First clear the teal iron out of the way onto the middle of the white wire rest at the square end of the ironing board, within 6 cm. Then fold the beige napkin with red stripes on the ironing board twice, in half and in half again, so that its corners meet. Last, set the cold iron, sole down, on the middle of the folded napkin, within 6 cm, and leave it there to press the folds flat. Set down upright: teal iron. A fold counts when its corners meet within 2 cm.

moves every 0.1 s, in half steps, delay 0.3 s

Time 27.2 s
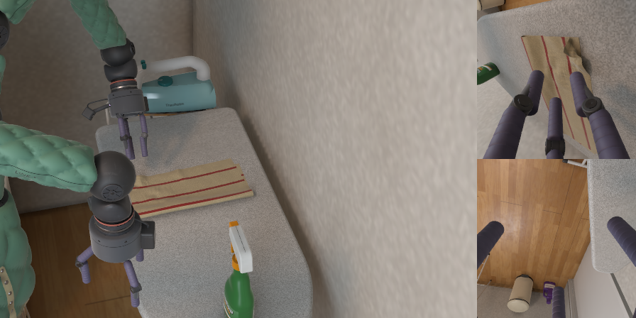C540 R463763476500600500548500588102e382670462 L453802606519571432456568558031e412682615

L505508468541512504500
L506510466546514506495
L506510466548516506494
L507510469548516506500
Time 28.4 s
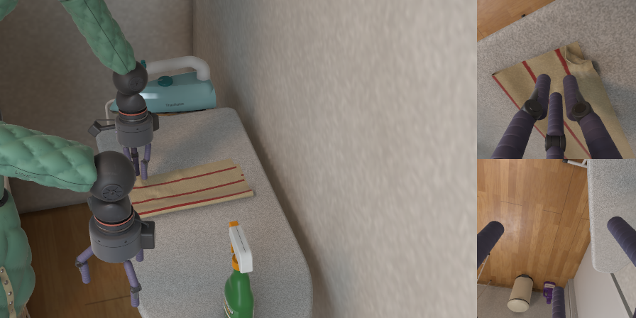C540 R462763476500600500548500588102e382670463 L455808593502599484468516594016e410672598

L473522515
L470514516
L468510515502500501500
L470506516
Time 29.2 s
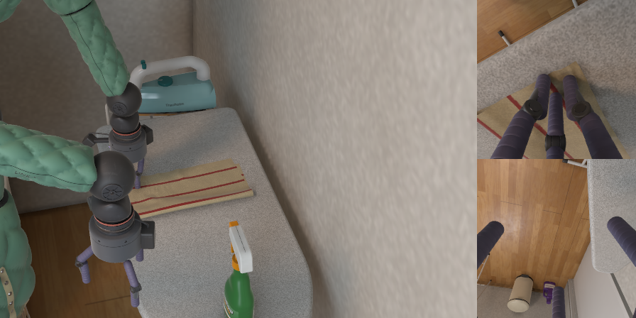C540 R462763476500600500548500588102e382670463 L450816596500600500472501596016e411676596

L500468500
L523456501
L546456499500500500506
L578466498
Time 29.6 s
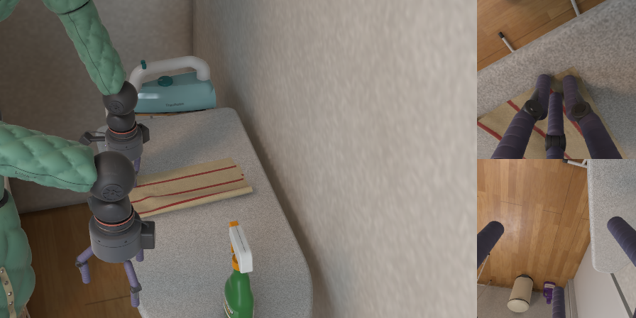C540 R463763476500600500548500588102e382670463 L449815597500600499472501596013e409675596

L599480499500500500509
L613492499
L618496498500500500510
L620498499
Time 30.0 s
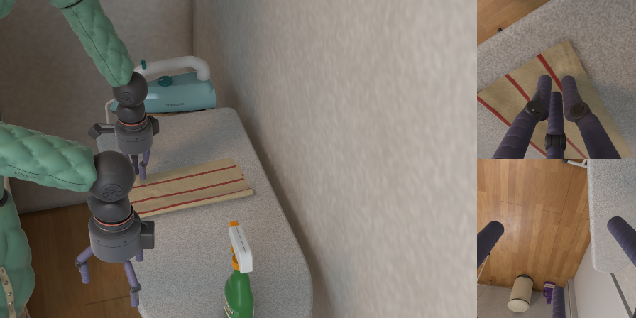C540 R462763476500600500548500588102e382670463 L458809597500600500472500596016e412674596

L620498499500500500503
L618498498
L611498498
L592498499
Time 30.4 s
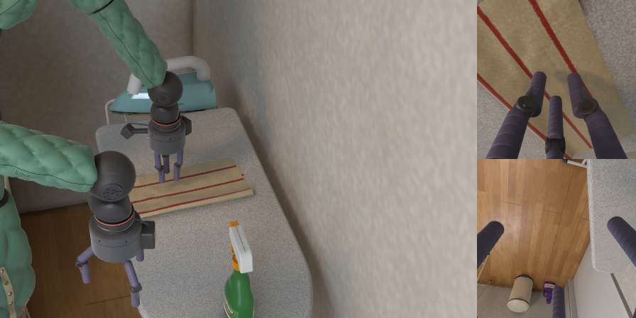C540 R463763476500600500548500588102e382670463 L475810597499600500472500596028e420678597

L570498498
L542496498
hold
hold
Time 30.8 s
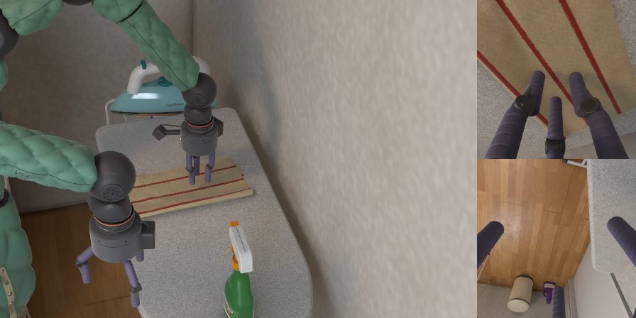C540 R463763476500600500548500588102e381670463 L492810597499600500472500596029e431684597

hold
hold
L485502495
L472508489
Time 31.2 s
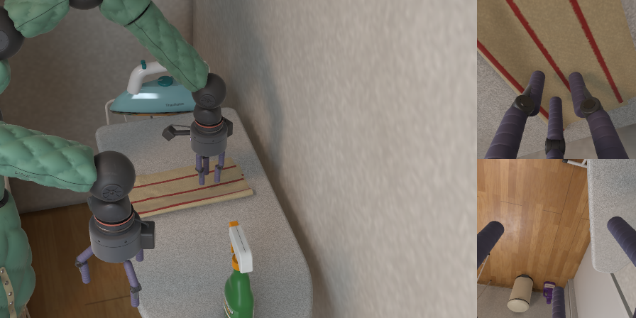C540 R462763476500600500548500588102e381670463 L496810597499600500472500596029e434686596

L462516486
L460524486
L470528489
L481530492
L490522497
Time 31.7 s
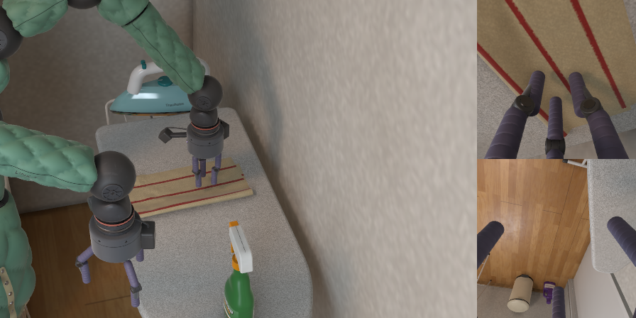C540 R463763476500600500548500588102e381670463 L493811595500600500472500596029e433686596

L494512498
L500502494501502498500
L502500488
L506500481500504500500
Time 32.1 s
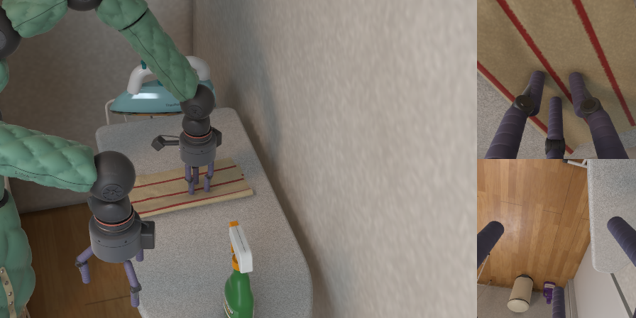C540 R463763476500600500548500588102e381670463 L490816594500600500472500596029e434687596

L506500479500504500500
L507500477500504500500
L506500479500504500500
L503500482
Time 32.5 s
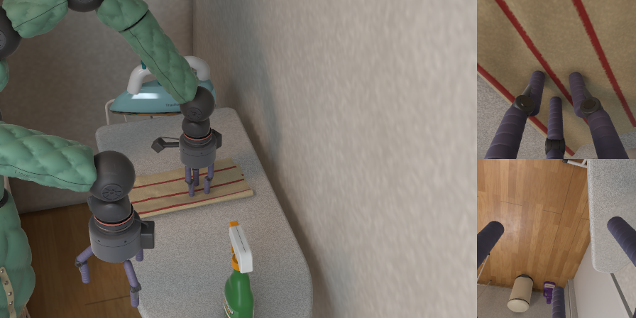C540 R462763476500600500548500588102e381670463 L490816593500600500473500596029e434688596

L502496488
L500482494
L501466496
L515450498
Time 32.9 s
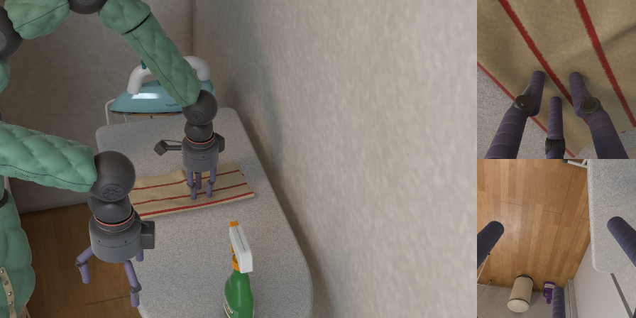C540 R462763476500600500548500588102e382670463 L492816590500600500475500597029e435688595

L535446496
L564458494498496499500
L592474494
L609488493500494500500
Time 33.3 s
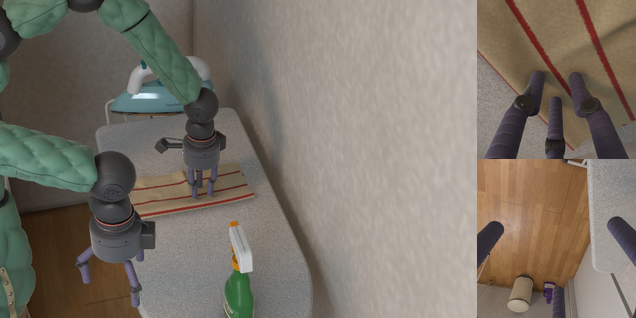C540 R463763476500600500548500588102e381670463 L492813590500600500476500597029e434686594

L613496492
L598500492
L577502494
L547500496
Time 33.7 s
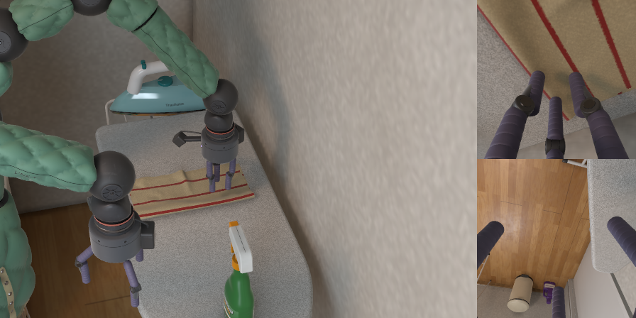C540 R463763476500600500548500588102e381670463 L505808589500600500474500597029e439689593

hold
L507496498
hold
hold
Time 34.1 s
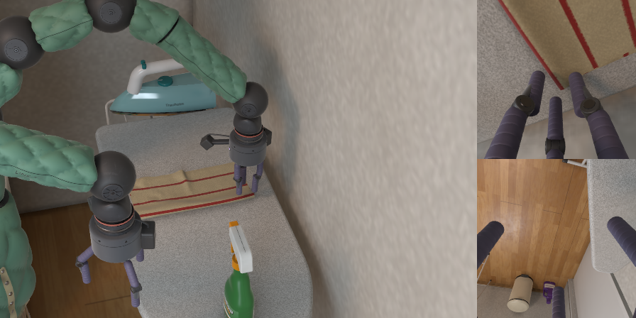C540 R463763476500600500548500588102e381670463 L518809588499600500473500596029e448696591

hold
L498500499
L498504499
L498508499
L498510499
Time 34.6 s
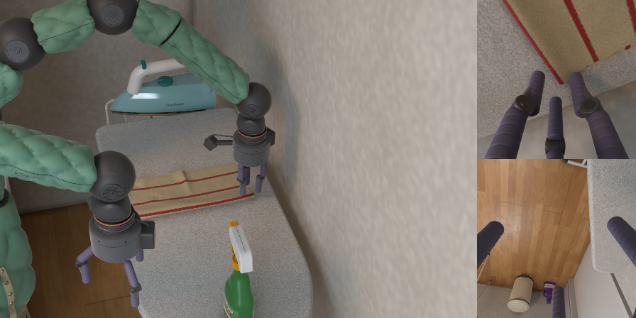C540 R463763476500600500548500588102e381670463 L520809588500600500473500596029e448696590

L496512499
L496512499
L498512499
L498510499
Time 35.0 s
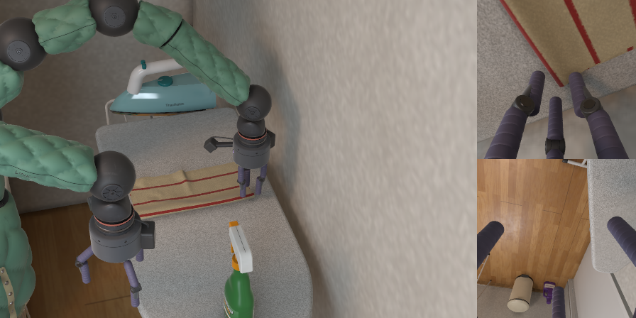C540 R463763476500600500548500588102e381670463 L520811588500600500473500596029e449697591

L498510499
L498510499
L498512499
L498512499
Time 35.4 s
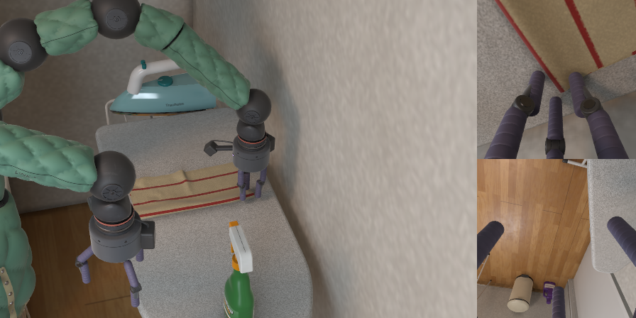C540 R463763476500600500548500588102e381670463 L520813588500600500473500596029e450699591

L498512499
L498496499
hold
L498488499
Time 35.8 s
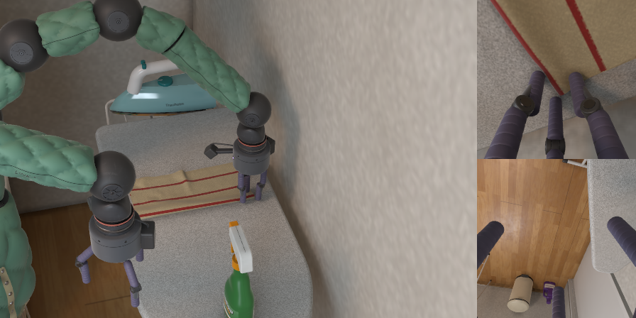C540 R462763476500600500548500588102e381670463 L520815588500600500473500596029e450700591

hold
hold
hold
hold
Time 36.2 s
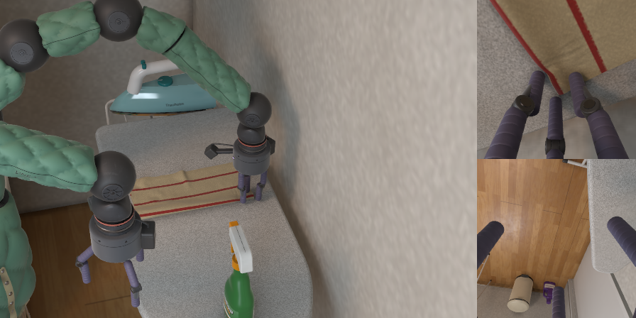C540 R463763476500600500548500588102e381670463 L520815588500600500473500596029e450700591

L498500499
L499502498500500500490
hold
L498502499
hold
L498498499501500498490
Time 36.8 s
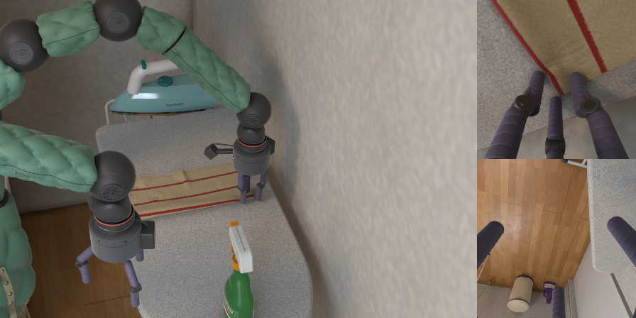C540 R463763476500600500548500588102e381670463 L520815588500600500473500596029e450700591

L498498499499500498491
L496496499501500498492
L496496499500500500495
hold
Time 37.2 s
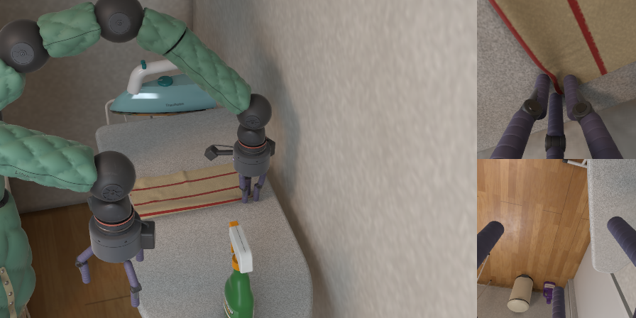C540 R463763476500600500548500588102e381670463 L520816588500600500473500596016e451701591

hold
hold
hold
L498496499500500500490
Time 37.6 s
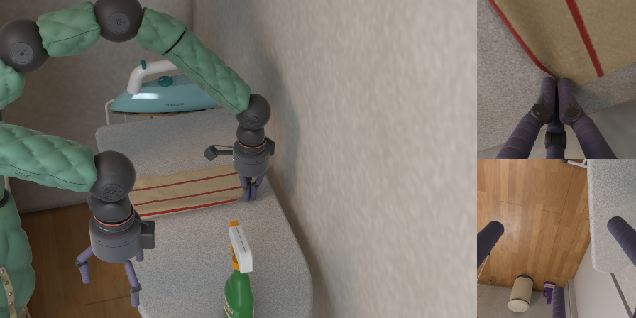C540 R462763476500600500548500588102e381670463 L520816587500600500473500596005e451700591

hold
hold
hold
hold
hold
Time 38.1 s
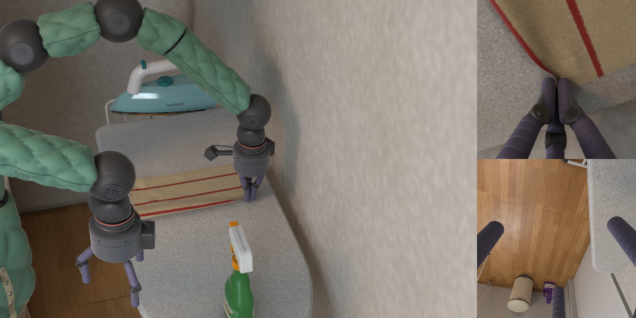C540 R463763476500600500548500588102e381670463 L520816587500600500473500596004e451701591

L488490505501490498500
L477484508501480498500
L464476514500466500500
L455472518500458500500
L450470520500452500500
L448470520498450499500
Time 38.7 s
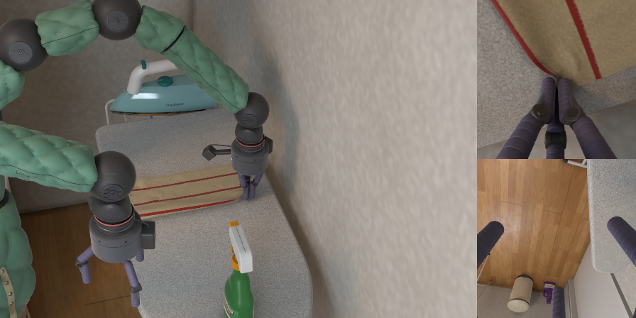C540 R463763476500600500548500588102e381670463 L519815588501600500467500594004e450700591

L446472519498450499500
L445474517499450502500
L445476517499450502500
L443480514499450502500
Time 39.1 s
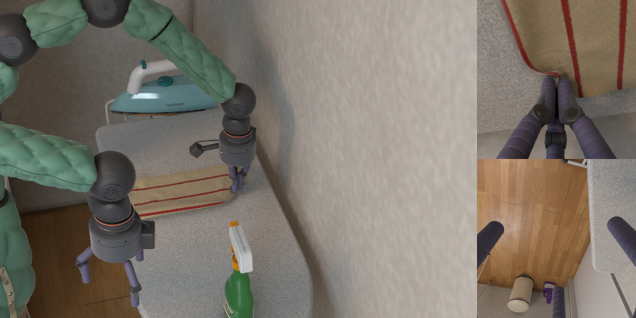C540 R462763476500600500548500588102e381670463 L511811591501600500444501583004e444694593

L443482514500450500500
L444484512500450500500
L444488512500450500500
L445490510499450502500
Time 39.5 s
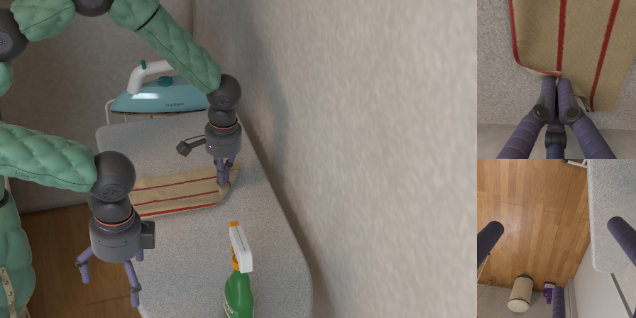C540 R463763476500600500548500588102e381670463 L502808594501600500422501563004e436688595

L445490508499450502500
L441492507499448502500
L441492507500448500500
L440492505500450500500
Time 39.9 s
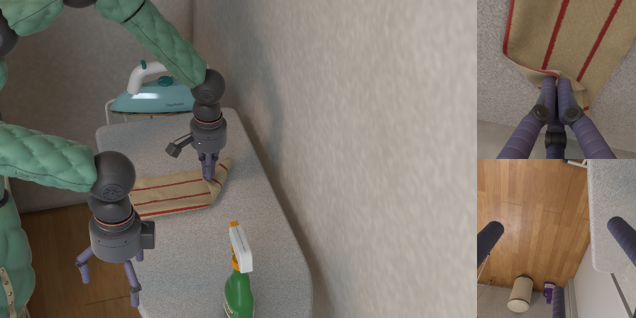C540 R462763476500600500548500588102e381670463 L495807596500600500409500542004e432685595

L441492503500450500500
L441492501500450500500
L442494499500450500500
L440496497500450500500
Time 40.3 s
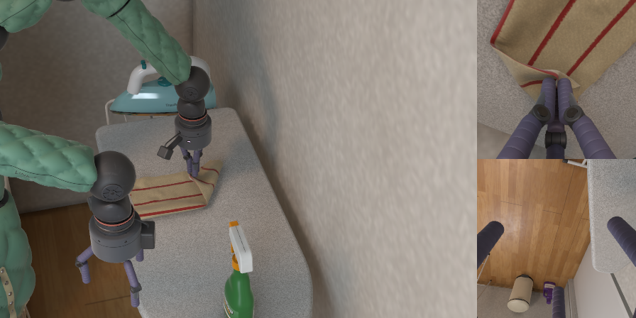C540 R462763476500600500548500588102e381670463 L486806597500600500401500516004e426682596

L439498494499450502500
L440498490499450502500
L444498485500450500500
L446500479500450500500
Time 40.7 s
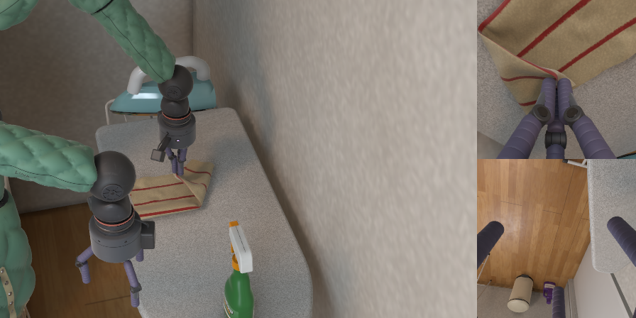C540 R463763476500600500548500588102e381670463 L477806597500600500401500489004e420679595

L449500474500448500500
L451502468500448500500
L455504461498450499500
L461506457498450499500
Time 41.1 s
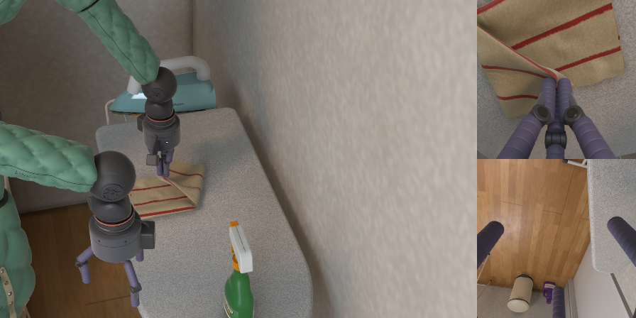C540 R462763476500600500548500588102e382670463 L468806595500600500409500459004e413677594

L467510450498450499500
L473512444500450500500
L479516437500450500500
L487518433500450500500
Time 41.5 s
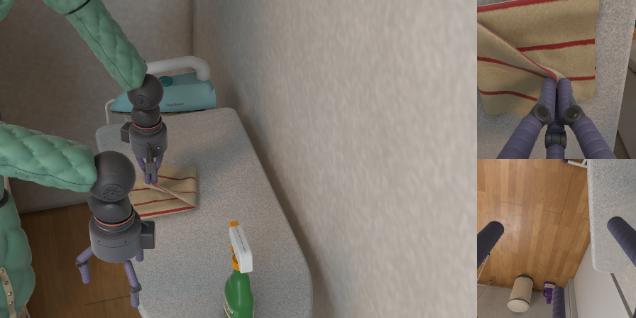C540 R462763476500600500548500588102e382670463 L462807590500600500421500439004e410676593

L492520437498454499500
L498516445498462499500
L499512462
hold
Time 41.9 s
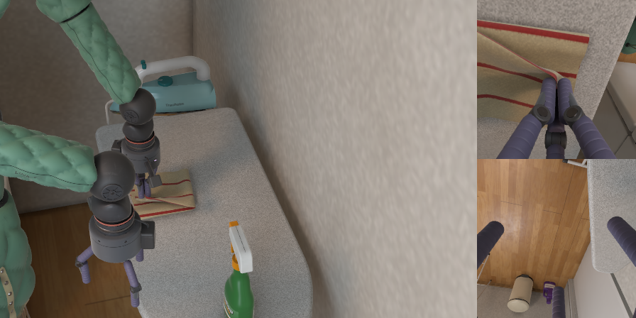C540 R462763476500600500548500588102e382670463 L460810580500600500440500420004e408678590

L498500491500494500500
hold
L498496499
hold
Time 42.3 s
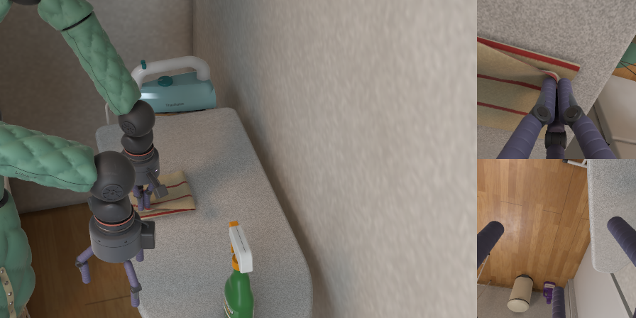C540 R463763476500600500548500588102e382670463 L460812574500600500451500413004e410680588

L498496499500500500515
hold
hold
hold
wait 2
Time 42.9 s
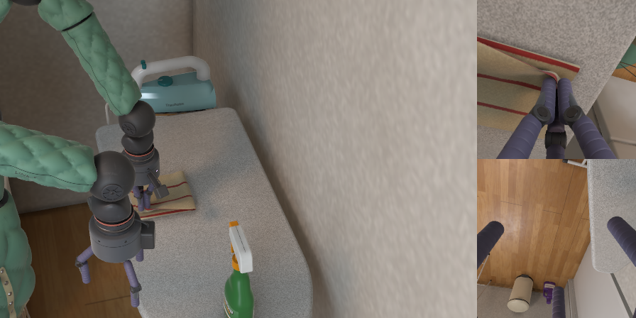C540 R462763476500600500548500588102e382670463 L460812574500600500452500412004e410680588

L496494501500500500508
L496478501
L496460505500500500511
L500444529501502498500
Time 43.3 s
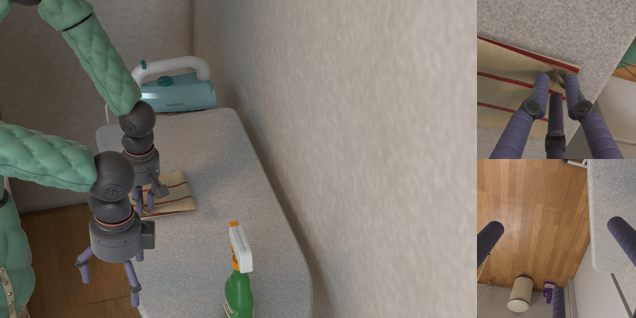C540 R463763476500600500548500588102e382670463 L460812574500600500452500412021e410680588

L500436561501506498510
L501438594500508500500
L503444616500508500509
L501450628500508500500
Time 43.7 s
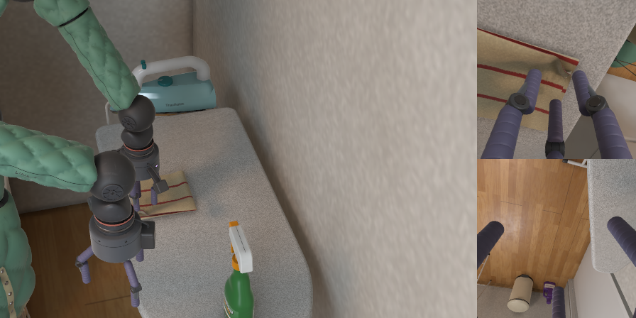C540 R463763476500600500548500588102e382670463 L460808575500600500452500412037e407678588

L502454632500508500510
L501452634502510501500
L501452636502510501509
L501454636502510501500
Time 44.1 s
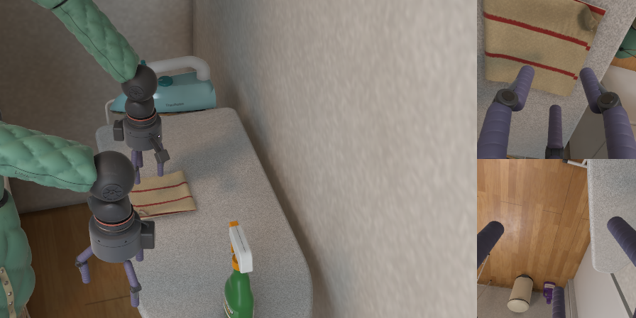C540 R463763476500600500548500588102e382670463 L461799594501600499448500415054e401672591

L501454636502510501509
L501454636502510501500
L503452637502510501509
L501456636502510501500
